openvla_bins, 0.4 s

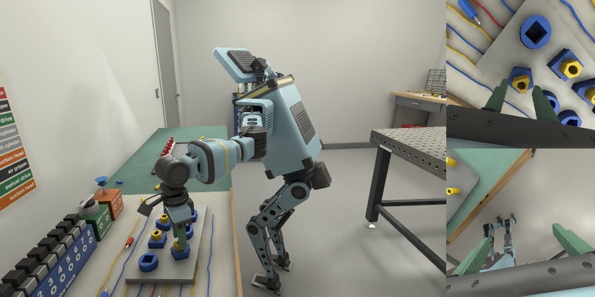R 185 -382 1669, 4 94 33, 49 -30 82, 110. L -122 253 677, 4 94 33, -46 -28 85, 44. Base. Camera 528, -4 -94 -33

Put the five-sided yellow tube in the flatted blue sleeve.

128 128 128 128 128 128 255 102 107 170 128 137 131 102 128 128 128
